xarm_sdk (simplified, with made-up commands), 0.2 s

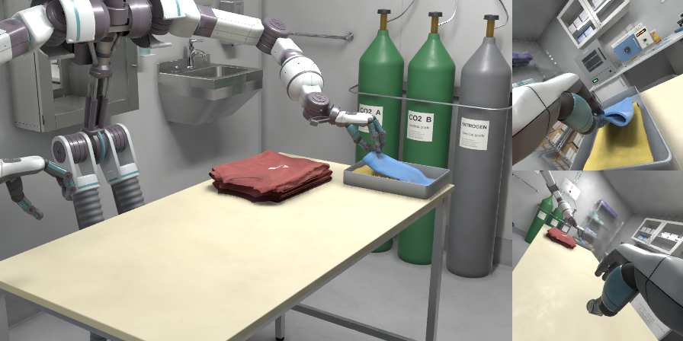R 576 -609 183, 17 46 -87, 30 81 50, 60, tips 21 18 153, 30 98 155, 6 98 155. L 745 541 113, 51 20 -84, -79 -29 -55, 0, tips 21 -45 153, 30 -65 156, 6 -64 154. Base. Camera 2035 -1505 764, -64 71 -29, 74 67 0
right.set_servo_cartesian([576.5, -608.6, 183.2, 150.2, 0.2, 159.7])
right.set_gripper_position(428)
right.move_thumb(21.0, 17.7, 153.3)
right.move_index(30.1, 97.8, 154.5)
right.move_middle(5.7, 98.1, 154.6)
left.set_servo_cartesian([745.1, 540.8, 112.5, -146.9, 0.6, -69.1])
left.set_gripper_position(0)
left.move_thumb(20.8, -45.4, 153.5)
left.move_index(30.5, -65.1, 155.6)
left.move_middle(5.9, -64.0, 154.3)
base.move(0.0, 0.0, 0.0)

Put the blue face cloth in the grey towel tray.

right.set_servo_cartesian([576.5, -608.6, 183.3, 150.2, 0.2, 159.7])
right.set_gripper_position(429)
right.move_thumb(21.2, 18.1, 153.3)
right.move_index(30.0, 98.0, 154.5)
right.move_middle(5.8, 97.5, 154.5)
left.set_servo_cartesian([744.0, 540.5, 110.6, -146.9, 0.6, -69.1])
left.move_thumb(23.4, -64.5, 147.0)
left.move_index(29.1, -49.2, 149.0)
left.move_middle(6.6, -59.8, 151.4)
base.move(0.0, 0.1, 0.0)
